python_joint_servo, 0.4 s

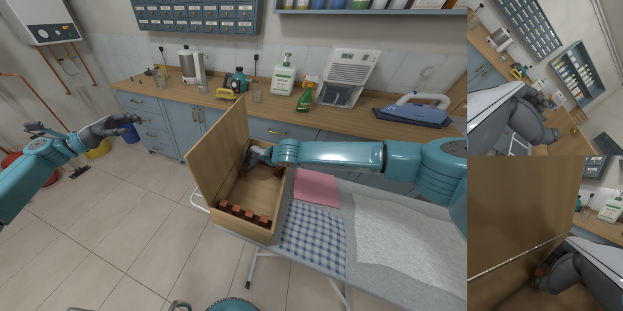R joints 92 24 -110 88 52 -30 91, 566 6 940, -7 48 -87, 99 16 1, 8, tips 15 30 124, 15 62 125, 7 44 65. L joints 24 58 -6 78 150 -60 9, 509 356 1147, -3 -99 13, -100 3 0, 47, tips 15 -16 124, 21 -78 126, 4 -78 125. Torso joints 336. Base. Head 6 43. Camera 141 8 1397, 73 7 -68, 10 -99 0
right.servo_j([1.605, 0.422, -1.915, 1.533, 0.902, -0.515, 1.583])
right.gripper.move(0.008)
right.move_thumb(0.015, 0.030, 0.124)
right.move_index(0.015, 0.062, 0.125)
right.move_middle(0.007, 0.044, 0.065)
left.servo_j([0.427, 1.009, -0.110, 1.367, 2.617, -1.055, 0.156])
left.gripper.move(0.047)
left.move_thumb(0.015, -0.016, 0.124)
left.move_index(0.021, -0.078, 0.126)
left.move_middle(0.004, -0.078, 0.125)
torso.move(0.336)
base.move(0.000, 0.000, 0.000)
head.move(0.101, 0.752)

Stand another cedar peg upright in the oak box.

right.servo_j([1.709, 0.436, -1.931, 1.585, 1.004, -0.542, 1.561])
right.gripper.move(0.000)
right.move_thumb(0.016, 0.040, 0.122)
right.move_index(0.017, 0.053, 0.123)
right.move_middle(0.007, 0.045, 0.063)
left.servo_j([0.427, 1.009, -0.109, 1.368, 2.617, -1.054, 0.157])
left.move_thumb(0.016, -0.016, 0.124)
left.move_index(0.021, -0.078, 0.125)
left.move_middle(0.004, -0.077, 0.125)
